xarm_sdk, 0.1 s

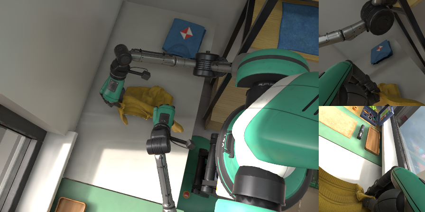R 489 -112 227, 0 2 -100, 26 96 2, 0, tips 19 41 125, 22 56 127, 4 46 125, -13 47 122, -28 49 109. L 283 -105 226, 2 -26 -96, -8 96 -26, 0, tips 16 -41 124, 22 -51 126, 4 -48 125, -12 -47 122, -28 -49 109. Base. Camera 247 195 1199, 8 -32 -94, -97 -24 0
right.set_servo_cartesian([489.3, -111.9, 226.9, 178.8, -0.5, 164.8])
right.set_gripper_position(0)
right.move_thumb(19.1, 41.2, 124.7)
right.move_index(21.9, 55.9, 127.2)
right.move_middle(3.9, 46.4, 125.0)
right.move_ring(-12.8, 47.3, 121.6)
right.move_little(-28.0, 49.3, 108.7)
left.set_servo_cartesian([282.6, -104.6, 225.6, -164.8, -0.1, -175.5])
left.set_gripper_position(0)
left.move_thumb(15.9, -40.5, 124.3)
left.move_index(22.3, -51.5, 126.0)
left.move_middle(4.0, -48.0, 124.7)
left.move_ring(-12.4, -46.8, 122.0)
left.move_little(-27.9, -48.8, 109.0)
base.move(0.0, 0.0, 0.0)

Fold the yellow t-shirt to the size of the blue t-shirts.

right.set_servo_cartesian([491.8, -99.4, 243.6, 176.6, -0.6, 164.9])
right.move_thumb(22.4, 86.7, 95.0)
right.move_index(18.0, 23.6, 110.8)
right.move_middle(5.4, 34.8, 117.5)
right.move_ring(-12.6, 47.3, 121.2)
right.move_little(-27.9, 49.8, 109.2)
left.set_servo_cartesian([284.8, -91.8, 242.3, -164.8, -0.1, -175.5])
left.move_thumb(22.3, -84.7, 95.5)
left.move_index(17.3, -22.4, 110.0)
left.move_middle(5.2, -36.6, 118.0)
left.move_ring(-12.4, -47.4, 121.9)
base.move(0.2, 0.0, 0.0)
